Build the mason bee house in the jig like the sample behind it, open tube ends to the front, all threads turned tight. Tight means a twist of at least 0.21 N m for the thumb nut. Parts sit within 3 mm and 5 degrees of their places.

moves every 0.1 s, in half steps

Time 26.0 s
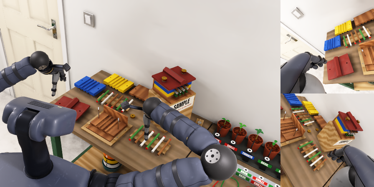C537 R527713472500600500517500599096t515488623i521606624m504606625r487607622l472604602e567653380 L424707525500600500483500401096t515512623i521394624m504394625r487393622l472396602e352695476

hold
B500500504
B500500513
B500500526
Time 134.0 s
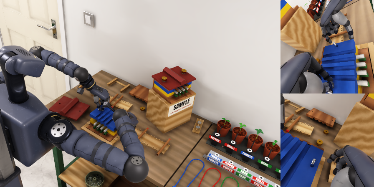C537 R501770531481596519561497579047t515504624i515589625m506544574r490540566l478539559e515720424 L470762554499600500400499508000t515461625i517449626m507456572r490459564l478460558e379713602

L500512500t501494498i501505498m500500498r500500499l501500499
L500512500m500500497r500500498l501500498
L500510500r500500498
L498510499i501504499m500500498r500500498
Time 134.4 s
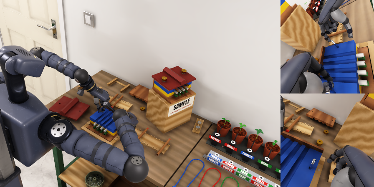C537 R501770531481596519561497579047t515504624i515589625m506544574r490540566l478539559e515720424 L470764554500600500400500508000t515460624i517449625m507456569r490459562l479460556e379715602

L498510499l500499499
L500508500t501496499
hold
Lr499499499
Lt500496498
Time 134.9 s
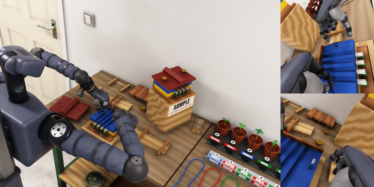C537 R501770531481596519561497579047t515504624i515589625m506544574r490540566l478539559e515720424 L470766553499600500400499508000t515460625i517449626m507456569r490459561l479459555e379716602

L499496502
L499482502
L499464502
L498448499t500496499i500503499e496468499
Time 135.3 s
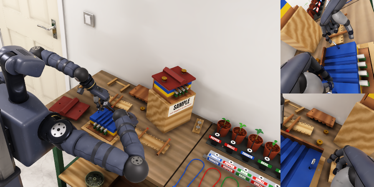C537 R501770531481596519561497579047t515504624i515589625m506544574r490540566l478539559e515720424 L470761554499600500400500508000t515461624i517449625m507456569r490459561l479459555e379714602

L499442497e497462497
L500448500
L500462500
L500478500
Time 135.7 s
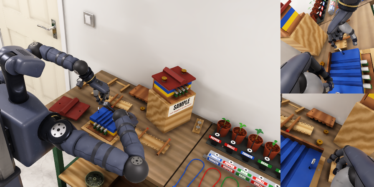C537 R501770531481596519561497579047t515504624i515589625m506544574r490540566l478539559e515720424 L469751554500600500400500508000t515461624i517450625m507456569r490459561l479459555e378707601

L500494500
Li501502499
hold
R500498500t500505500i500496500 L496502499t501496498
R505484498500502500500t500513500i500488500 L486506493500496500500t500498499i500499500r500500501l500501500
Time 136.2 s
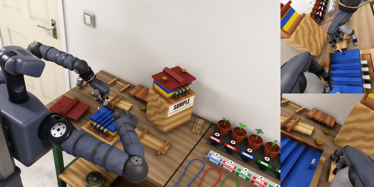C537 R501770531481596519561497579046t515505624i515589625m506544574r490540566l478539559e515720424 L469751553499600500400500508000t515462624i518451625m507456569r490459561l479459555e378707601

R513468500500506500500i500488500 L470514489500492500500t500497499i500499500m500500501l500501501
R525456513497518497500t500511500i500488500 L449526488500484500500t500495498i500500499
R535454532493532495500t500509500i500488500 L433538492500478500500t500496499
R539466557491550495500t500508500i500488500 L422542514500472500500t500505500i499489502m500500501r500501501
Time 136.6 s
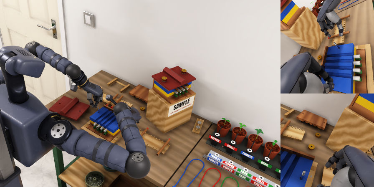C537 R506762534485597519571497571024t515519624i515573626m506544574r490540566l478539559e517716429 L460756551500600500400500497000t515462624i518451625m507456569r490459562l478460556e373708603

R535480579489564494500t500509500i500494500e538420646 L419542536500470500500t500523502i498475504m500500503r500501503l501500502e431512519
R517494592487570495500t500505500i500497500 L427532560500472500500t500534500i497457502m500500505r500501503l501501503e419508517
R498500599485570494500t500507499i501490498m500500499r500500499 L437522577500474500500t500529499i498468500
R473508603484568496500t500501500i500497500m500500501r500500501 L449512588500478500500i499478497r500500502l500500502
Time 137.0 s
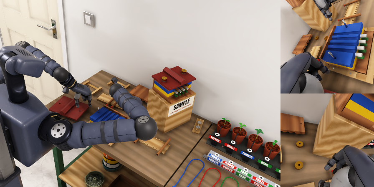C537 R511760552496599514596499529011t515528624i516565625m506544574r490540566l478539559e522700465 L444763562500600500403500476039t515492625i515419629m507456574r490460565l479461559e356711607

R452510602486566497500t500505499i500494499m500500499r499500500 L457508593500480500500
R434512597489562500500t501514496i502488496m500500497r500500498l501500498e436488685 L466504598500482500500t500501500
R426516592491558501500t500501500i500502500m500501500r500499500l501500500e421502667 L470500600502484501500
R422524584490552503500i499506501m500500501r500500501e410506646 L473496601502486501500
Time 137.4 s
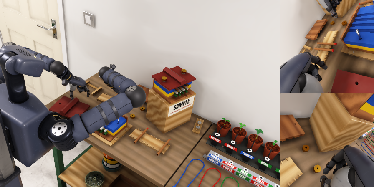C537 R499762572501600506599500483000t516537622i517555623m506544572r490540565l479539558e509697505 L436764583500600500407500463049t514497624i515410626m507456574r490460566l479461560e338714607

R423532576490544503500e406512623 L476496600500486500500
R435538559495534502500l500500501e420524594 L478498601500486500500t500499500i500501499
R450546543497524501500 L480498599500488500500
R474542524499514502500 L483500592502488501500i500501500
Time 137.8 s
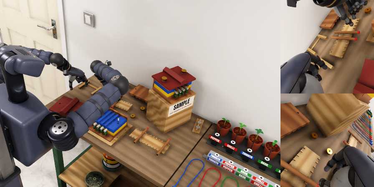C537 R484770585501600500590499457008t515530624i515563625m506544574r490540566l479539560e492702526 L431763605500600500411500454048t515496624i515411625m507456574r490460566l479461560e329715605

R490534511499506502500 L487502581502490501500
R499518502 L491506559500492500500
L495508537
L496506516
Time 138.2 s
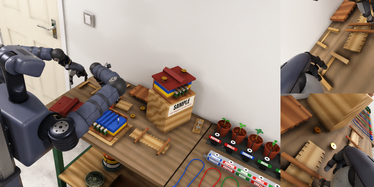C537 R483775587500600499589500455008t515530624i515563625m506544574r490540566l479539560e490705528 L428765618500600500414500449048t515496624i515411625m507456574r490460566l479461560e326716604

hold
R500498500
hold
R500500500
R498506499
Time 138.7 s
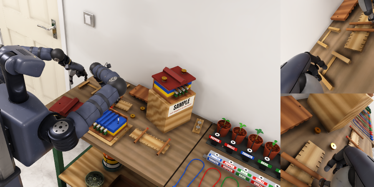C537 R483775587500600500589500455008t515530624i515563625m506544574r490540566l479539560e490705528 L428765619500600500414500449048t515496624i515411625m507456574r490460566l479461560e326716604

R497514497
R497522497
R501524498
R500520500
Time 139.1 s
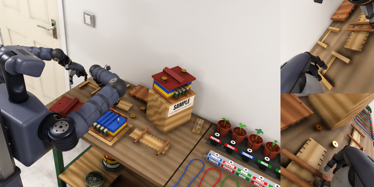C537 R482779586500600500589500455008t515530624i515563625m506544574r490540566l479539560e490708528 L428765619500600500414500449048t515496624i515411625m507456574r490460566l479461560e326716604

R500514500t500503500i500498500
Rt500504500i500497500
R500502500i500497500
Rt499503500i500496500
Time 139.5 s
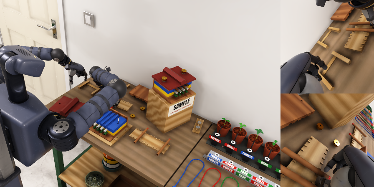C537 R482781587500600500589500455004t515533624i516561625m506544574r490540566l479539560e490709529 L428765619500600500414500449048t515496624i515411625m507456574r490460566l479461560e326716604

Rt499503500
Rt500503500i501496500
Rt500504500i500498500
Rt500502499i500498499r500500499
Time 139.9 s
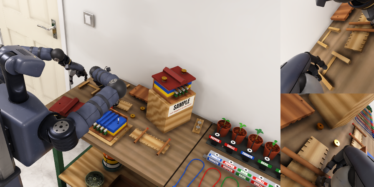C537 R482781587500600500589500455000t515536624i516559626m506544574r490540566l479539560e490709529 L428765619500600500414500449048t515496624i515411625m507456574r490460566l479461560e326716604

Rt501506498i501494498m500500498r500500497l500500498
Ri501493498m500500497
R501498498m500500497r500500497l501500497
R507488494500490500500m500500497r500500497
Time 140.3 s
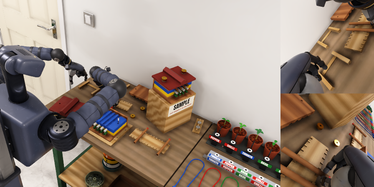C537 R482781586500600500589500455000t515536624i516557625m506544571r490540564l479539558e490709529 L428765619500600500414500449048t515496624i515411625m507456574r490460566l479461560e326716604

R515476488500478500500t501506498m500500497r500500497l501500498
R524460481503462499500i501494498m500500497r500500497l500500498e533454461
R529452472502448501500
R533444468500436500500m500500497r500501497l500500498
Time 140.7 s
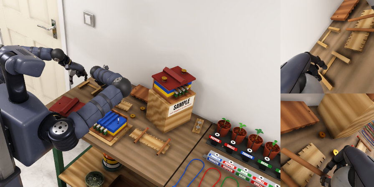C537 R487774583500600500598500480000t515536624i516557625m506544568r490540560l479540555e498700520 L428765619500600500414500449048t515496624i515411625m507456574r490460566l479461560e326716604

R533444468500430500500
R531448469500428500500e554458407
R527452467500428500500m500501498r500501499l500501499
R520454469500428500500 L500500500
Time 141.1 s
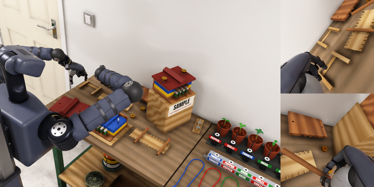C537 R494762576500600500595500532000t515536624i516557625m506544566r490541558l479540553e510692501 L428765619500600500414500449048t515496624i515411625m507456574r490460566l479461560e326716604

R516460469500426500500
R512464473500426500500e534502402
R508470473500426500500e529508404
R501474475500426500500e523514415
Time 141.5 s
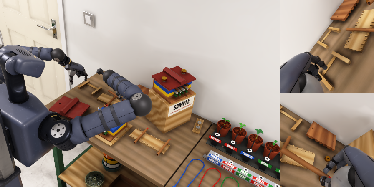C537 R496755570500600500564500577000t515536624i516557625m506545565r490542558l478541553e518692480 L428765619500600500414500449048t515496624i515411625m507456574r490460566l479461560e326716604

R494480476500426500500
R487486476500426500500
R482492479500426500500
R477498481500426500500
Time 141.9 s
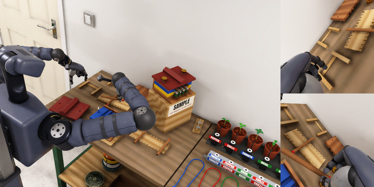C537 R494751565500600500515500599000t515536624i516557625m506545565r490542558l478541553e521697466 L428765619500600500414500449048t515496624i515411625m507456574r490460566l479461560e326716604

R473504481500426500500
R468508484500426500500e505520493
R463512484500426500500
R459520485500426500500
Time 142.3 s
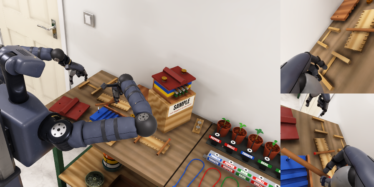C537 R487753561500600500462500592000t515536624i516557625m506545565r490542558l478541553e523702464 L428765619500600500414500449048t515496624i515411625m507456574r490460566l479461560e326717604

R456528486500428500500
R455538488500434500500
R460542492500444500500e501522537
R472540494500462500500
